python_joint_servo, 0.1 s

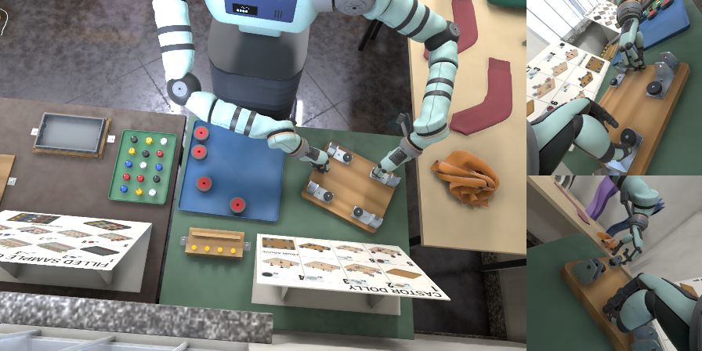R joints 70 4 -72 72 63 -38 13, 425 244 26, 7 26 -96, 21 94 27, 0, tips 8 36 100, 18 38 104, 1 42 104. L joints -1 69 4 104 106 -67 -16, 421 422 54, 0 0 -100, -77 64 0, 18, tips 13 -18 104, 13 -61 106, 5 -36 63. Torso joints 208. Base. Camera 841 56 1065, -33 2 -94, -13 99 6
right.servo_j([1.217, 0.067, -1.258, 1.249, 1.108, -0.658, 0.235])
right.gripper.move(0.000)
right.move_thumb(0.008, 0.036, 0.100)
right.move_index(0.018, 0.038, 0.104)
right.move_middle(0.001, 0.042, 0.104)
left.servo_j([-0.010, 1.196, 0.071, 1.811, 1.851, -1.165, -0.284])
left.gripper.move(0.018)
left.move_thumb(0.013, -0.018, 0.104)
left.move_index(0.013, -0.061, 0.106)
left.move_middle(0.005, -0.036, 0.063)
torso.move(0.208)
base.move(0.000, 0.000, 0.000)

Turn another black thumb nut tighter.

right.servo_j([1.210, 0.054, -1.272, 1.218, 1.122, -0.644, 0.211])
right.move_thumb(0.008, 0.035, 0.100)
right.move_index(0.018, 0.039, 0.104)
right.move_middle(0.001, 0.043, 0.106)
left.servo_j([-0.021, 1.221, 0.083, 1.861, 1.866, -1.171, -0.258])
left.move_index(0.012, -0.061, 0.106)
